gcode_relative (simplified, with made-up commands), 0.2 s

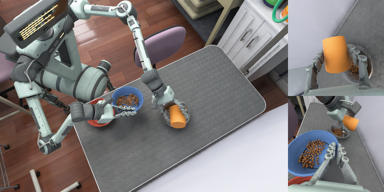R 602 -181 988, 68 47 -56, 59 -80 5, 5. L 811 -116 954, 72 -31 -62, -69 -33 -64, 72. Camera 734 -391 1779, -13 35 -93, 93 37 1

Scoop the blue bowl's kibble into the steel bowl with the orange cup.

T1 G91 G1 X6.6 Y-3.6 Z14.8 A-7.4 B-2.6 C2.1 S0.4
T2 G91 G1 X-0.8 Y5.7 Z-0.4 A-8.0 B-2.2 C0.3 S62.7
